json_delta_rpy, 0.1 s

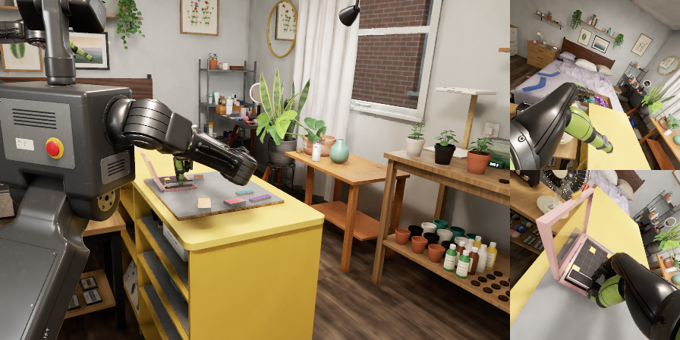R 531 -31 45, 1 1 -100, 76 65 1, 7, tips 15 32 124, 17 62 126, 6 45 63, -10 42 56, -22 41 51. L 423 285 486, 84 -30 -45, -39 -91 -12, 96, tips 15 12 123, 21 -106 124, 4 -106 125, -13 -107 122, -28 -104 102. Base. Camera -744 -720 511, 92 28 -28, 31 -95 4

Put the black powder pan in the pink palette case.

{"right": {"position": {"x": 0.2, "y": -0.6, "z": -1.1}, "grip": 0.00}}
